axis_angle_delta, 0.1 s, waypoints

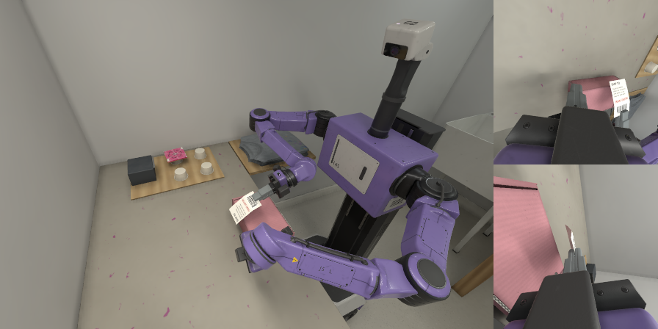R 491 -48 972, 93 0 -37, 37 0 93, 0. L 603 132 955, -4 -46 -89, -6 -89 46, 0. Base. Camera 764 460 1562, -33 -72 -61, -92 39 3

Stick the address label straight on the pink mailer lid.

right position: 0.0 0.0 0.0; rotation: 0.10 -0.93 -0.35 0.7; gripper: 0.0
left position: 0.0 0.0 0.0; rotation: -0.50 -0.76 0.41 0.2
base: -0.4 0.0 0.0
